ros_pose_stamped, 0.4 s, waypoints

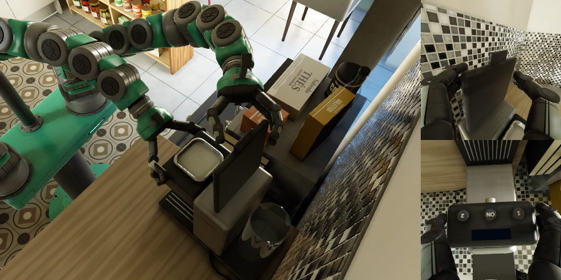R 681 13 210, 82 -15 -55, 18 98 0, 126, tips 0 -84 140, 12 82 141, -12 85 139. L 819 17 425, 56 -83 0, -83 -56 0, 80, tips 0 49 146, 12 -48 147, -12 -48 147. Camera 896 -295 900, -23 48 -85, 87 50 5
right_pose: {position: {x: 0.6808, y: 0.0127, z: 0.2100}, orientation: {x: 0.080, y: 0.875, z: -0.044, w: 0.475}}
right_gripper: {position: 0.1261}
right_thumb: {thumb_x: 0.0000, thumb_y: -0.0836, thumb_z: 0.1396}
right_index: {index_x: 0.0115, index_y: 0.0819, index_z: 0.1415}
right_middle: {middle_x: -0.0115, middle_y: 0.0849, middle_z: 0.1394}
left_pose: {position: {x: 0.8195, y: 0.0167, z: 0.4253}, orientation: {x: 0.623, y: -0.332, z: 0.626, w: 0.332}}
left_gripper: {position: 0.0799}
left_thumb: {thumb_x: 0.0000, thumb_y: 0.0494, thumb_z: 0.1457}
left_index: {index_x: 0.0115, index_y: -0.0476, index_z: 0.1469}
left_middle: {middle_x: -0.0115, middle_y: -0.0476, middle_z: 0.1469}

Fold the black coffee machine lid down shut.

right_pose: {position: {x: 0.6817, y: 0.0120, z: 0.2099}, orientation: {x: 0.083, y: 0.875, z: -0.045, w: 0.475}}
right_thumb: {thumb_x: 0.0000, thumb_y: -0.0762, thumb_z: 0.1431}
right_index: {index_x: 0.0115, index_y: 0.0760, index_z: 0.1443}
right_middle: {middle_x: -0.0115, middle_y: 0.0755, middle_z: 0.1441}
left_pose: {position: {x: 0.7767, y: 0.0134, z: 0.4260}, orientation: {x: 0.653, y: -0.324, z: 0.595, w: 0.339}}
left_gripper: {position: 0.0804}
left_thumb: {thumb_x: 0.0000, thumb_y: 0.0488, thumb_z: 0.1455}
left_index: {index_x: 0.0115, index_y: -0.0479, index_z: 0.1469}
left_middle: {middle_x: -0.0115, middle_y: -0.0479, middle_z: 0.1469}
